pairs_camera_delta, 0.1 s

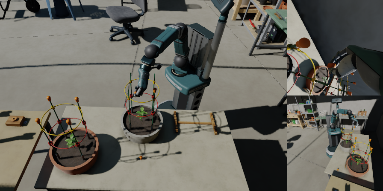R -43 -15 1116, -50 59 63, 3 74 -67, 12, tips 15 33 124, 24 60 125, 6 60 124. Base. Camera 1911, 2 -70 -71

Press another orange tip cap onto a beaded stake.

position x=-28 y=-31 z=+12 rotation rx=-1.2 ry=+0.8 rz=+3.0 grip=-12 thumb thumb_x=+2 thumb_y=+15 thumb_z=-5 index index_x=-1 index_y=-8 index_z=-3 middle middle_x=+1 middle_y=-6 middle_z=-2
